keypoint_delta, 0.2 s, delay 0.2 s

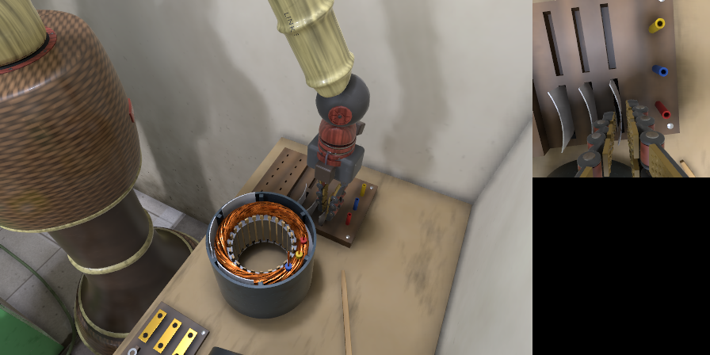R 106 623 449, 1 100 -1, 82 -1 -57, 12. Camera 684, -3 76 65, 100 4 0

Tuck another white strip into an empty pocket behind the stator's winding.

R500500500510500493490500507
